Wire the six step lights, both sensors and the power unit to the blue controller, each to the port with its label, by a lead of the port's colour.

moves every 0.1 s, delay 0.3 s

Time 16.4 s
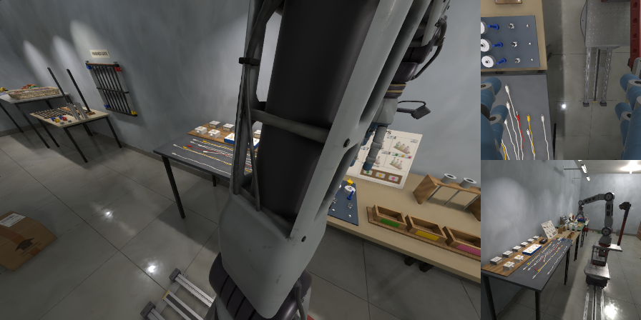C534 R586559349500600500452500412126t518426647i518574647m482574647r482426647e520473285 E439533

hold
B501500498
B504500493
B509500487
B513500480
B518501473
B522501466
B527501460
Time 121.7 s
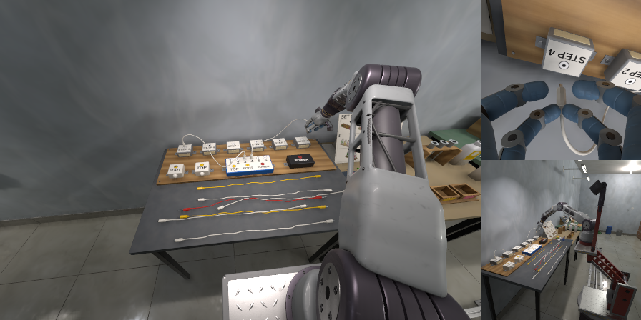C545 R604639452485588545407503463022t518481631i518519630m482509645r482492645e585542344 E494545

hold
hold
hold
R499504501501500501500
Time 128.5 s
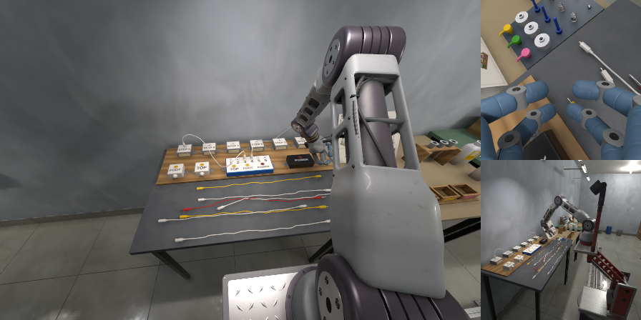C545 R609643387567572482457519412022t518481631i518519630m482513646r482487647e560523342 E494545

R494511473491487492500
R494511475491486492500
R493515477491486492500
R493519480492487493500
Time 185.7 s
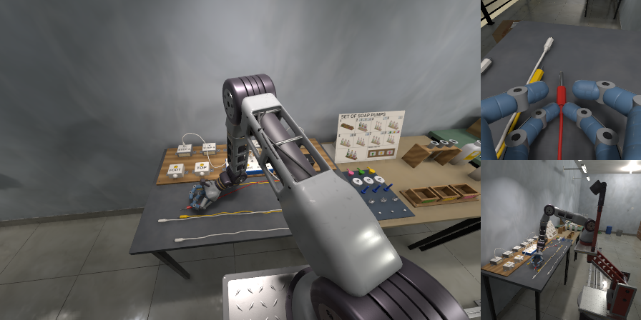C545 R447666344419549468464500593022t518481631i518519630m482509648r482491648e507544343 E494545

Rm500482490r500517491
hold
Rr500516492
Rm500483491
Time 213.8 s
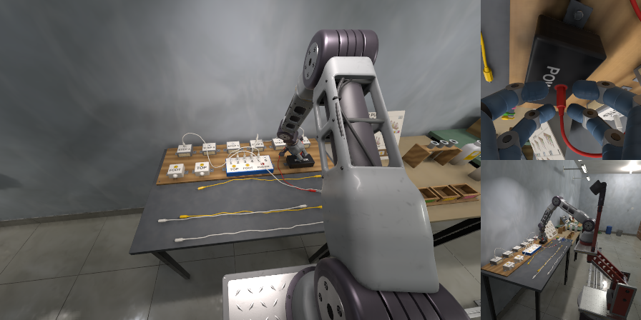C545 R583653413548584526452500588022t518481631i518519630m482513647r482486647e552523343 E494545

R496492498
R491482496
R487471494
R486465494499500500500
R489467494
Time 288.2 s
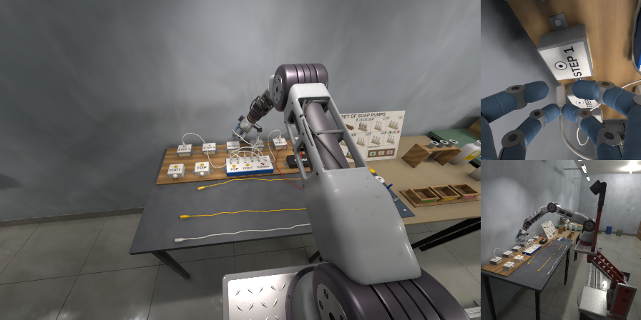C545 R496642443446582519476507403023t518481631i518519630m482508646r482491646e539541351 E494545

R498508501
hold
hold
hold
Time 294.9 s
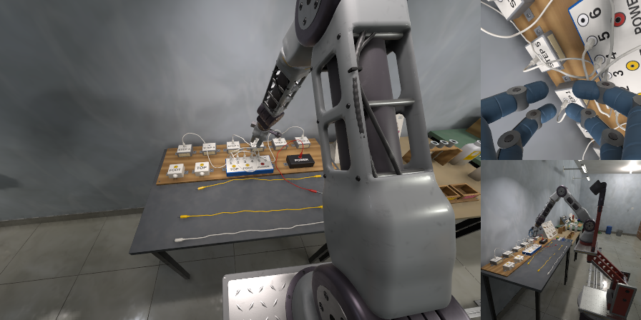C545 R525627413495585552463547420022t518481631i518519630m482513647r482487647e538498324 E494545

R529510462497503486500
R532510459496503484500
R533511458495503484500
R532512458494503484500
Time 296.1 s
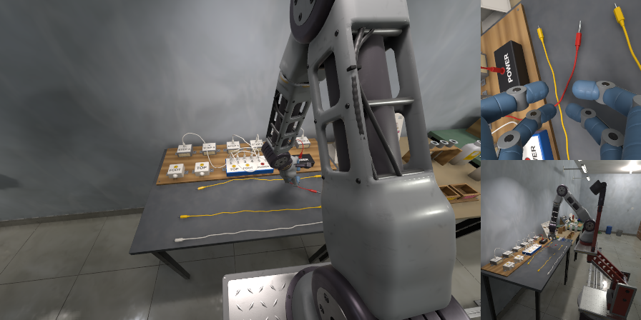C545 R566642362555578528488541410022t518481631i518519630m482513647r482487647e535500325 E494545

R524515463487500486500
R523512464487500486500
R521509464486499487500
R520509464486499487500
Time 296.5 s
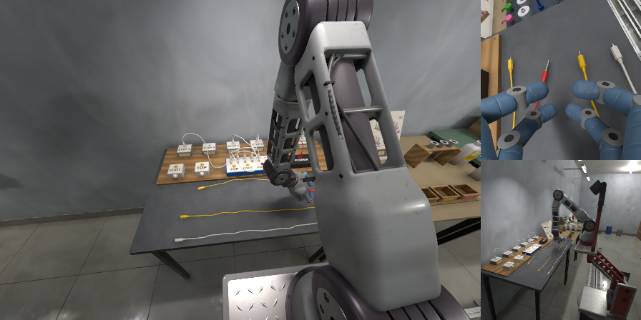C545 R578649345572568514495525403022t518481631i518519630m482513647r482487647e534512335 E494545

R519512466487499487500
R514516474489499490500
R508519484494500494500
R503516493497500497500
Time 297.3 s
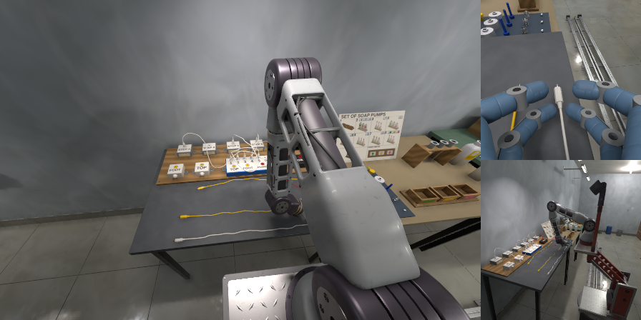C545 R590659325587550500500499400022t518481631i518519630m482513647r482487647e532536348 E494545

R505503501501497500500
R509508501501493501500
R510512500500492501500
R509514501500493500500
R506514501500495500500
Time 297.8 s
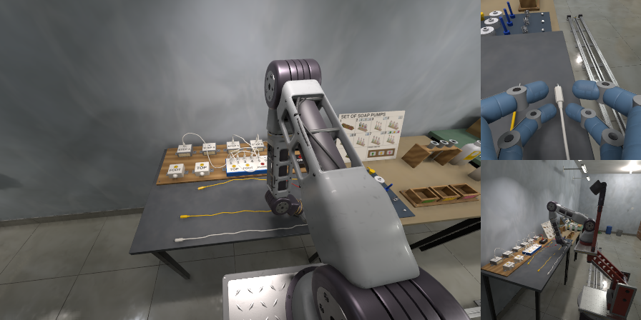C545 R591660325587550503504500400022t518481631i518519630m482513647r482487647e534539349 E494545

R504511500
R503506500
R503502500
R502500500
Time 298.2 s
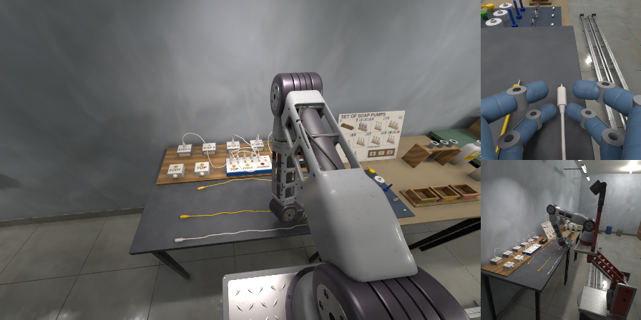C545 R594666326586550511512500401022t518481631i518519630m482513647r482487647e538546352 E494545

Rr500501500
hold
Rm500501500
Rm500495500r500507500
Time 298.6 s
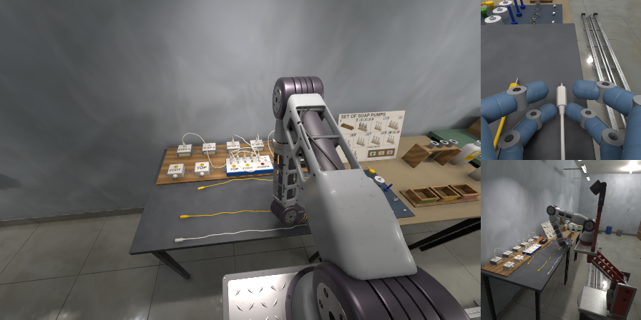C545 R595667326586550511512500401022t518481631i518519630m482513647r482487647e539547352 E494545

Rm500492500r500511500
Rr500511500
Rm500491499r500512498
Rm500489497r500511496
Rm500487494r500510494
Rm500486493r500506495
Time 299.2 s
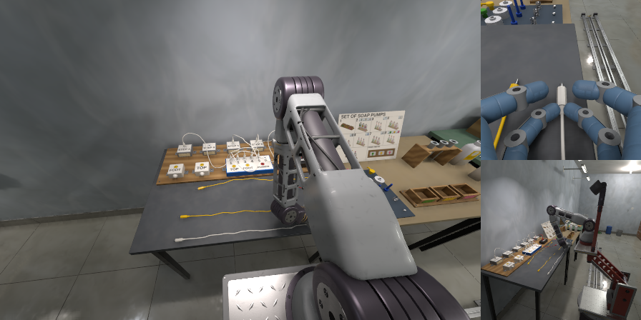C545 R595666326586550511512500401022t518481631i518519630m482511648r482492649e539547352 E494545

Rm500488493r500502496
Rr500501496
Rm500490494r500504496
hold
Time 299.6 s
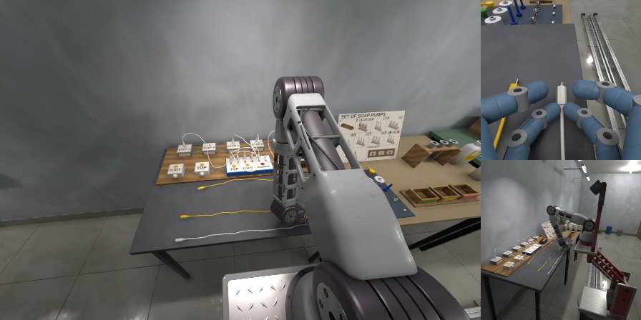C545 R595667326586550511512500401022t518481631i518519630m482508647r482491648e539547352 E494545

hold
Rm500488492r500518491
Rm500487492
hold
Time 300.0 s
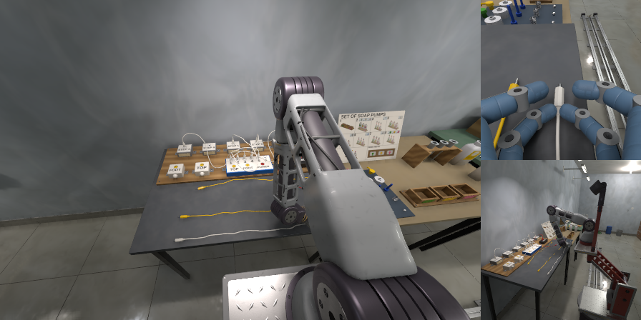C545 R595667326586550511512500401022t518481631i518519630m482505645r482487646e539547352 E494545

Rr500515493
Rm500486492
hold
hold
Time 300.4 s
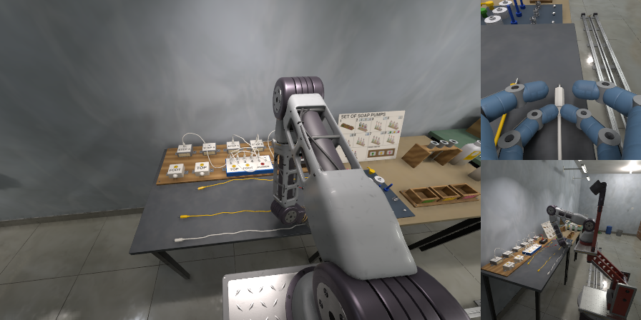C545 R595667326586550511512500401023t518481631i518519630m482506644r482489645e539547352 E494545

hold
hold
R500494500
R500487500
R500480500
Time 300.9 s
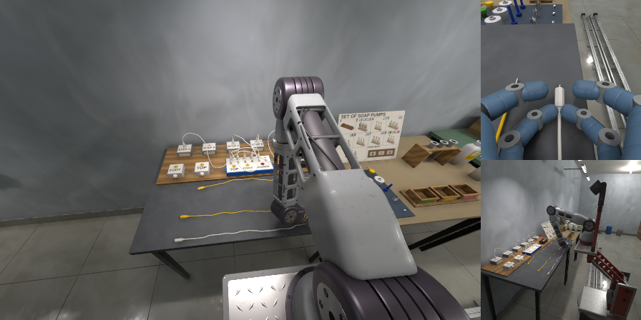C545 R595667326586550511512500401023t518481631i518519630m482506644r482489645e539547352 E494545

R500475500
R500477500
R500484500
R500492500
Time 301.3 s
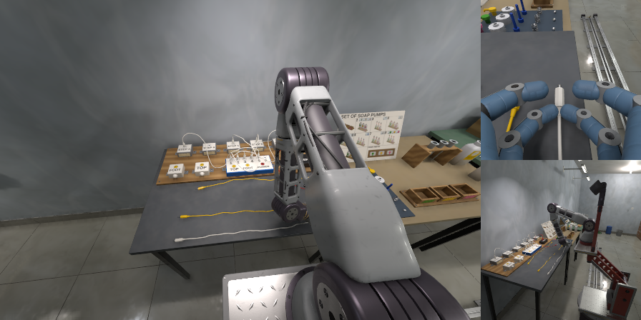C545 R595659326586550511512500401023t518481631i518519630m482506644r482489645e540538349 E494545

hold
hold
hold
R496501508503501503500
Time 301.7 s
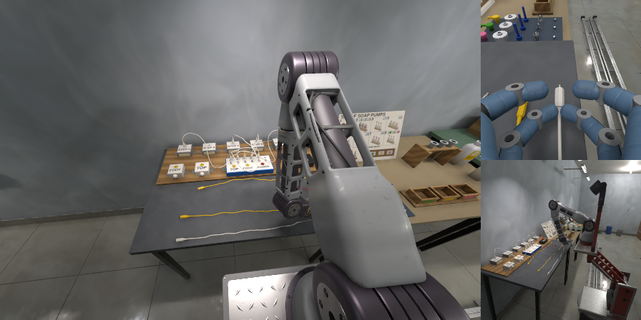C545 R595654326586550511512500401023t518481631i518519630m482506644r482489645e540533347 E494545

R492502516506502507500
R489502524508503511500
R486502529510503514500
R484501532510503515500
R483501534510503516500
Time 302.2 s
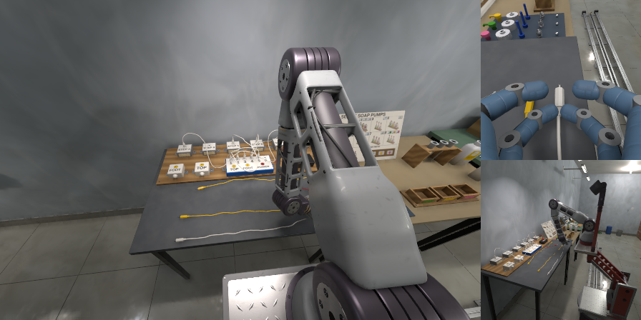C545 R593655330582555512510507401023t518481631i518519630m482506644r482489645e540527345 E494545

R482500535509503516500
R481498536509502516500
R480498537508502516500
R479497538508501516500
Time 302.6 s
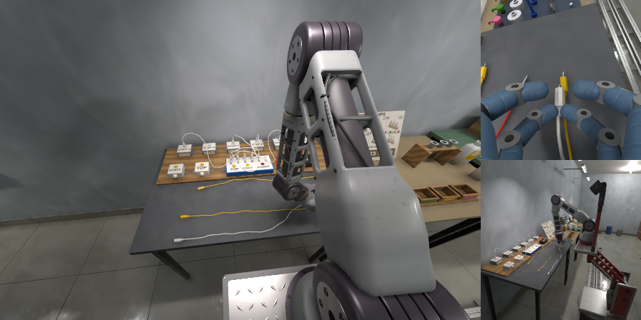C545 R585656345569571518502523403023t518481631i518519630m482506644r482489645e543516339 E494545

R478496538507501517500
R478494538507500517500
R477493540506500518500
R477493540505499518500
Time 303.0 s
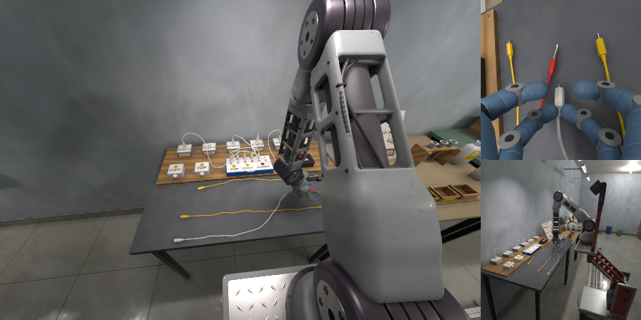C545 R576655361551582525492533406023t518481631i518519630m482506644r482489645e545509334 E494545

R477492540504498518500
R477491539503498518500
R477490538502498518500
R478489537501498518500
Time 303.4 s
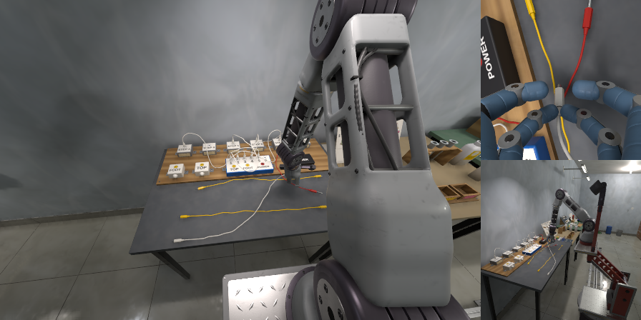C545 R565653378528590532483538409023t518481631i518519630m482506644r482489645e549505331 E494545

R479489536500497518500
R481489535499496518500
R484488533497495518500
R486487530495495518500
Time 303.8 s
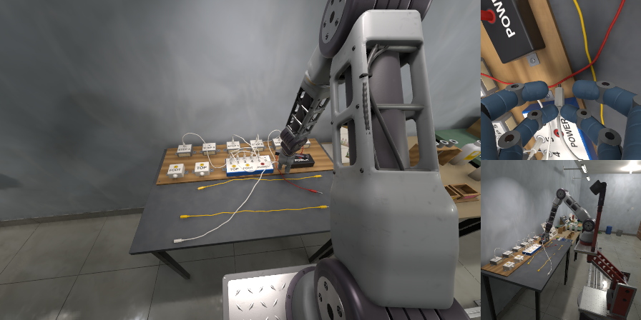C545 R554649395502594535476535409023t518481631i518519630m482506644r482489645e552506331 E494545

R489486526494494517500
R492485521493494516500
R497485517491494515500
R500490513491493513500
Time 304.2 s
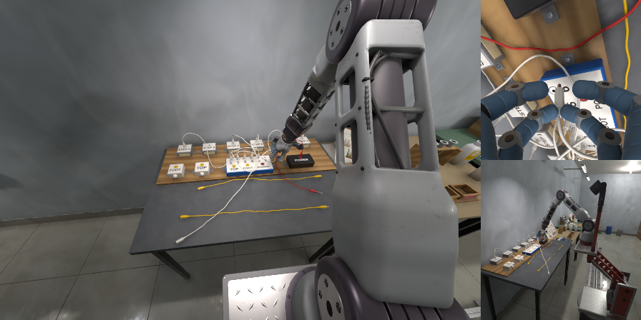C545 R546643408475593529475522406023t518481631i518519630m482506644r482489645e558510334 E494545

R499505508492494510500
R495520505494496506500
R493527503497498503500
R494523501
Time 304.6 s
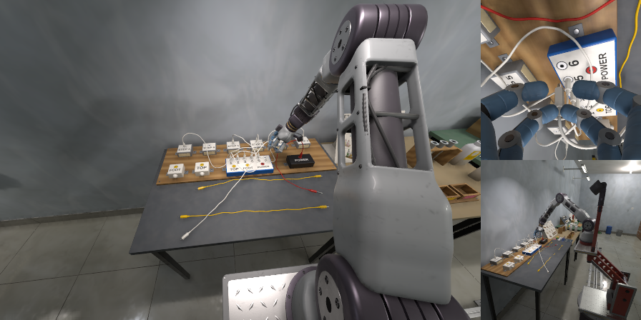C545 R544638414455588514482506402023t518481631i518519630m482506644r482489645e563519339 E494545

R497513500
hold
hold
hold
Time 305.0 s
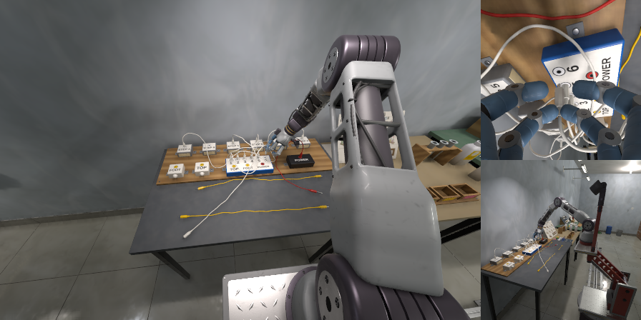C545 R541648415451587508484501401023t518481631i518519630m482506644r482489645e563527344 E494545

hold
hold
R500504500499500501500
R501508501499500502500
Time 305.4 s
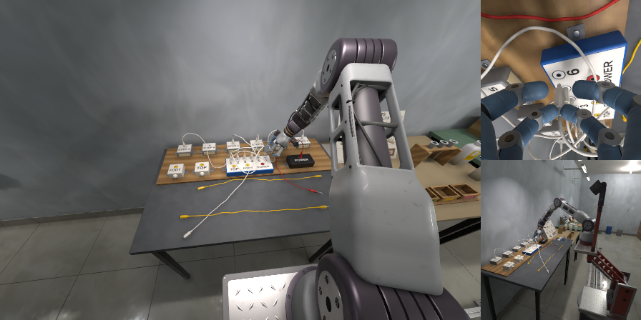C545 R542648415451587509484501401023t518481631i518519630m482506644r482489645e563526344 E494545

R501510501
R500508500500501501500
R500506500
R501505500
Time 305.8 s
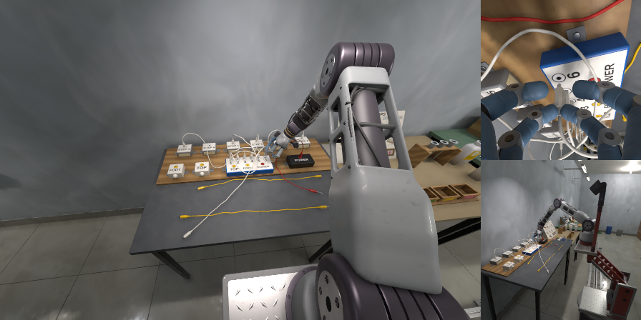C545 R542651415450586508484500401023t518481631i518519630m482506644r482489645e564529345 E494545

R501505501
R500507500
R500509500
R500510499
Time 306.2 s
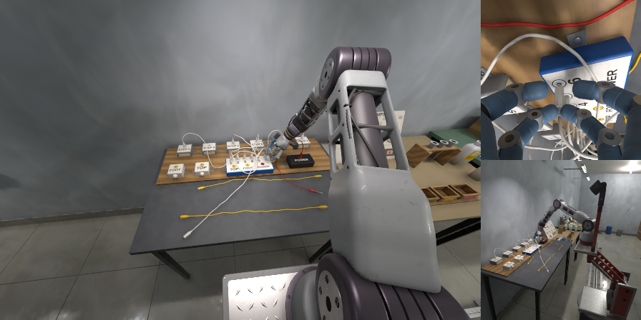C545 R542653415449586508484500401023t518481631i518519630m482507644r482489645e564531346 E494545

R499511499
R499513499
R499513499
R500515499
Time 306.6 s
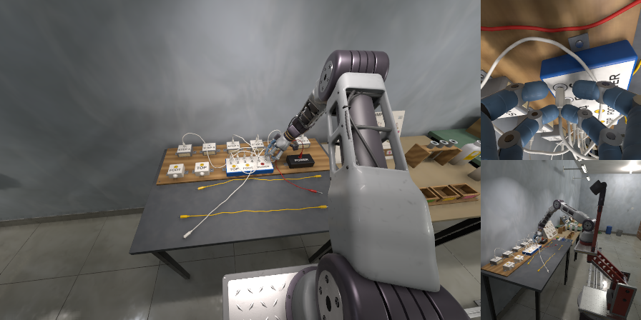C545 R542655416449585509484500401023t518481631i518519630m482507644r482490644e565533346 E494545

hold
R499513498
R499506498
R499498498
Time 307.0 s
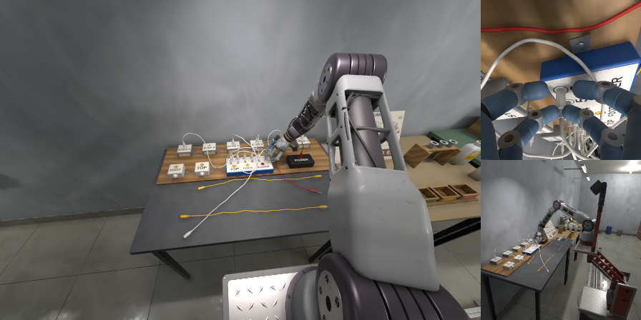C545 R542656416448585509484501401023t518481631i518519630m482509643r482491643e565534347 E494545

R500497498
R500498499r500515494
Rm500486493r500516493
hold
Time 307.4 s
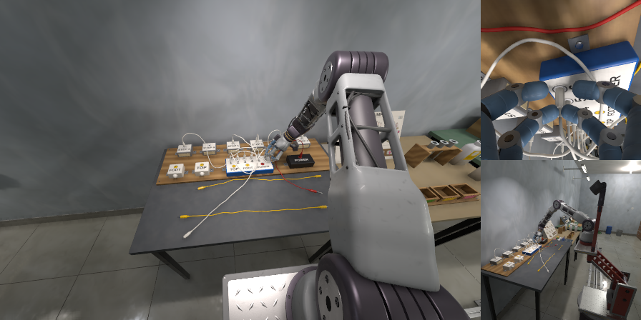C545 R542655415449586508483500401023t518481631i518519630m482507644r482489644e565532346 E494545

hold
Rm500507501r500496500
Rm500514502r500493500
Rr500490499
Rr500493500
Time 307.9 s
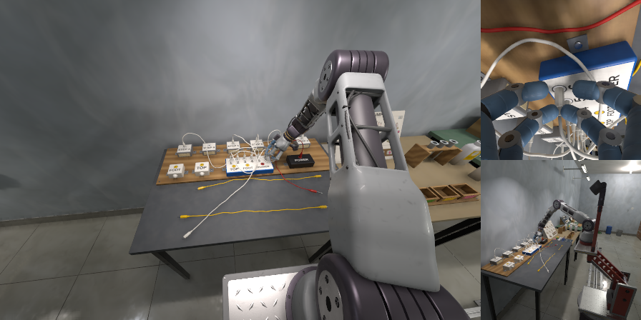C545 R542655415449586508483500401022t518481631i518519630m482507644r482489645e564532346 E494545

Rm500499501r500501501
Rm500495500r500505502
Rm500494500
Rm500496500r500504501
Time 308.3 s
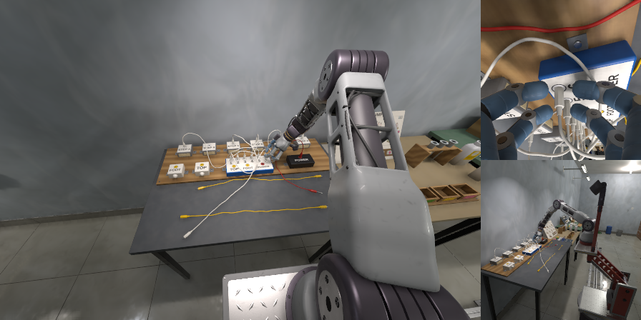C545 R542655415449586508484500401022t518481631i518519630m482520646r482481644e564532346 E494545

hold
hold
hold
hold
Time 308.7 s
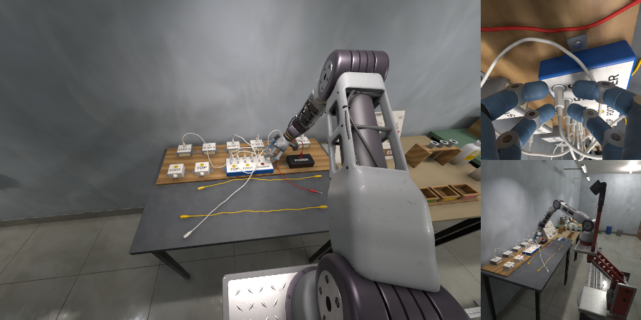C545 R542655415449586508484500401022t518481631i518519630m482514646r482487646e564532346 E494545

R504491500
R510481500500499500500
R514471499
R515466498
R511467498
R505473497498501501500
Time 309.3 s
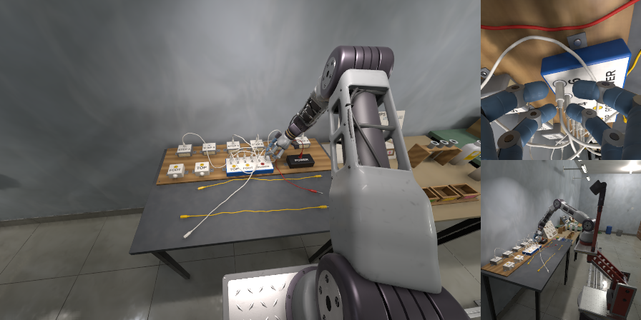C545 R545649415449586508484500401022t518481631i518519630m482514646r482487646e566527344 E494545

R495478492495504502500
R486483485492507503500
R479491482489509504500
R475499480487511504500
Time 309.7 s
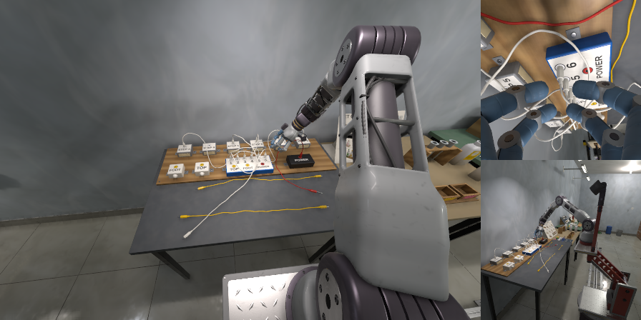C545 R548636414449585507483498402022t518481631i518519630m482514646r482487646e567519339 E494545

R473502478486511504500
R474503477486511504500
R476503478486511503500
R475502478486511503500
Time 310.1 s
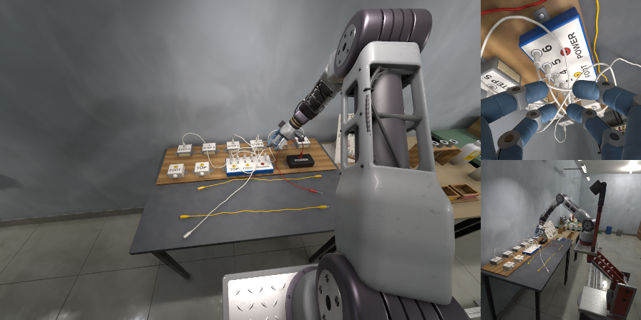C545 R539633405445583501469481407022t518481631i518519630m482514646r482487646e562515337 E494545

R476501477485511503500
R477501476485511502500
R477502476485510502500
R477502476485510502500
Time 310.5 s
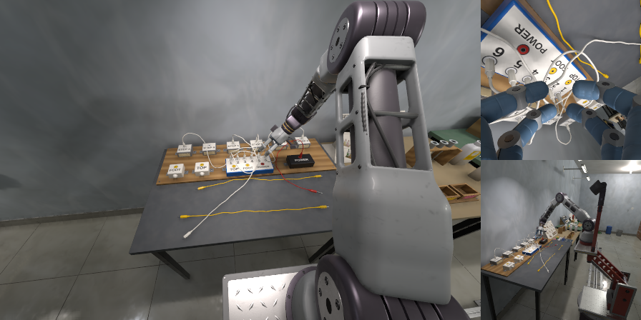C545 R528634395440580493456460420022t518481631i518519630m482514646r482487646e558513336 E494545

R477502477485510501500
R477501477485510500500
R477502477485510500500
R477502477485510500500
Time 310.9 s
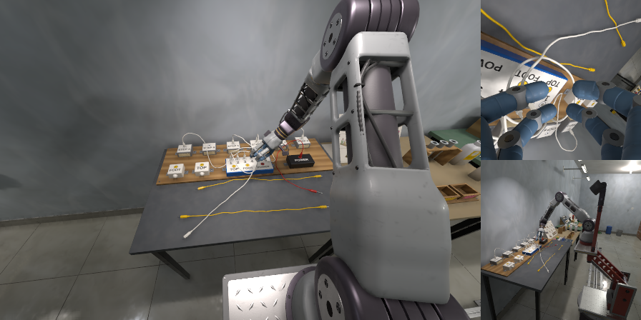C545 R517634384437576485445443439022t518481631i518519630m482514646r482487646e554512336 E494545

R477502477485509500500
R476503478485509499500
R477504478484509498500
R477504478484509498500
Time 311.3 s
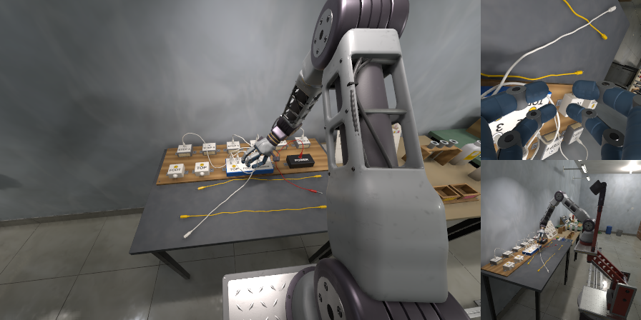C545 R507635374434572478437432462022t518481631i518519630m482514646r482487646e548511335 E494545

R476504478484509498500
R476504478484508497500
R476505478484508497500
R476506478485508497500
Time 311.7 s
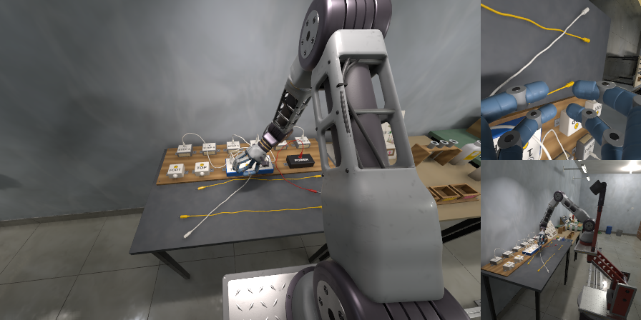C545 R497636364433568471432428488022t518481631i518519630m482514646r482487646e542512336 E494545

R476506478485508496500
R476507478484507495500
R476507479484507495500
R476508479484507495500
